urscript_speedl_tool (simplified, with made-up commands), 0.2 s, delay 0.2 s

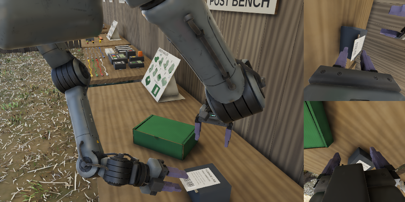R 208 468 718, 0 100 0, 90 0 -44, 94. L 79 526 572, 87 42 25, 41 -91 12, 40. Base. Camera 611, -1 40 92, 100 2 0

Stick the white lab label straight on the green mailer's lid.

right: speedl(in_tool([0.000, 0.000, 0.000, 0.00, 0.00, 0.00]), a=5)
right: rq_move(1)
left: speedl(in_tool([-0.001, 0.011, 0.007, 0.00, 0.00, 0.00]), a=5)
left: rq_move(147)
set_base([0.000, 0.000, 0.00])
